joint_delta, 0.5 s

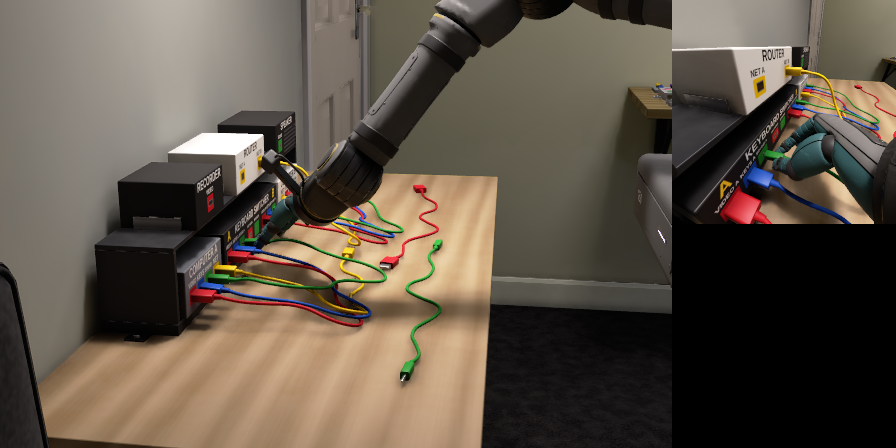R joints 25 73 26 79 53 -51 12, 649 -152 800, 72 -1 -70, -1 -100 0, 0, tips 9 33 103, 13 48 106, 6 38 53. Torso joints 581. Base. Camera 335 1009 1165, 17 -95 -28, -98 -17 -1

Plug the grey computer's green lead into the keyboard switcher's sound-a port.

R496504501485502508491500t508530483i507467480m500500500 B500500500
